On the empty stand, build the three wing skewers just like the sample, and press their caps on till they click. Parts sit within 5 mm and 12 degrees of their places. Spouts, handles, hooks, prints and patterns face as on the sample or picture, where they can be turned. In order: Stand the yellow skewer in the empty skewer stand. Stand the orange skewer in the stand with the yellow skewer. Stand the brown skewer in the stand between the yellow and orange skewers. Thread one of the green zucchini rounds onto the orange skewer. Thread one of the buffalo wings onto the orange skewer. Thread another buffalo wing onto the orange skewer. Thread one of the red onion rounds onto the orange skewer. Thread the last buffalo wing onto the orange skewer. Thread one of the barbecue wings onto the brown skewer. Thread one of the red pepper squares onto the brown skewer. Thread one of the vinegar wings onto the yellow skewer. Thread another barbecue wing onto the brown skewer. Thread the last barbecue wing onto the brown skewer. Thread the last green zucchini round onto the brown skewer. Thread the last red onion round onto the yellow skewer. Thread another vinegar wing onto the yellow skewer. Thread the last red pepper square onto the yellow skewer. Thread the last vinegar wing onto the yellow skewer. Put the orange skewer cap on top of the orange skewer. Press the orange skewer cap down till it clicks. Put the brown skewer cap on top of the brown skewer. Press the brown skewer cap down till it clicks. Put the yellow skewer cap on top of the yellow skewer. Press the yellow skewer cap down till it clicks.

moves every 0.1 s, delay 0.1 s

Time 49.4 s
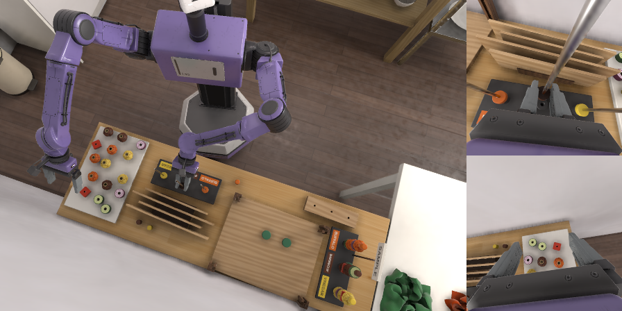C577 R352765283480579442405500532094e384694392 L447807287478571433405500531026e534732337

L502504512
L501504513
L501503509
hold
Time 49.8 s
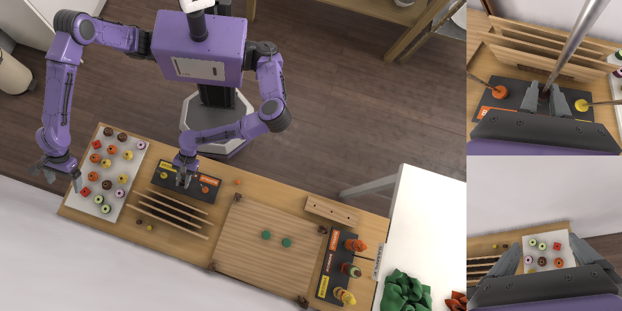C577 R352765283480579442405500532094e384694392 L448808290478571433405500531026e535731337

hold
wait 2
L500502501
L500504501
L500507501
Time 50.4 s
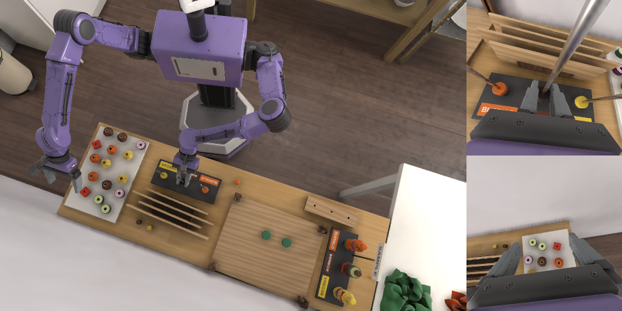C577 R352765283480579442405500532094e384694392 L448808291478571433405500531026e535731337

L500508501
L500508500
L500507500
L500507500
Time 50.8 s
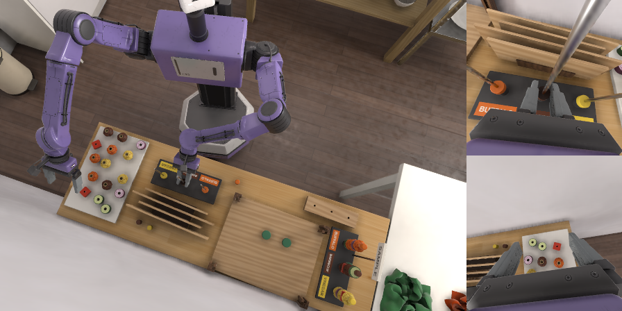C577 R352765283480579442405500532094e384694392 L448811291478571433405500531026e534732336

L500507500
L500508500
L500508500
L500508500
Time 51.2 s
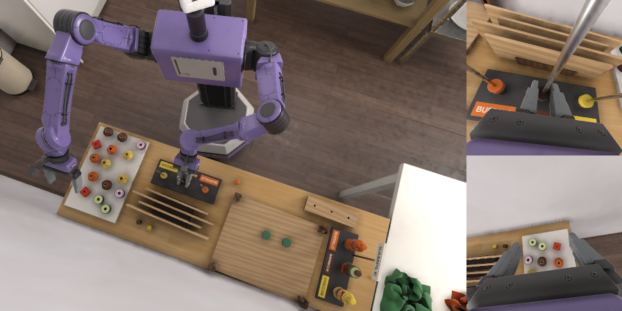C577 R352765283480579442405500532094e384694392 L448813291478571433405500531026e533734336

hold
hold
L500500500
hold
